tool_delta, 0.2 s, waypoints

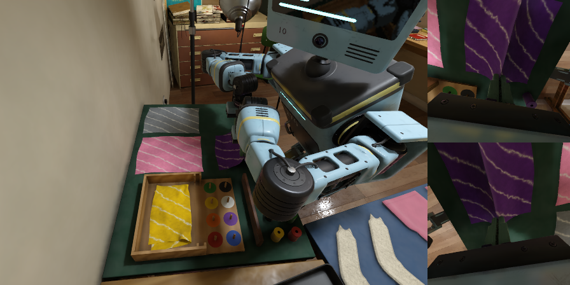R 136 574 674, 0 100 1, -100 0 -9, 2. L 148 574 528, 0 100 0, 100 0 9, 2. Base. Camera 643, 4 70 71, 100 -6 0

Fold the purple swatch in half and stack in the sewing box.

R500501469500500500498 L500500469500500500502
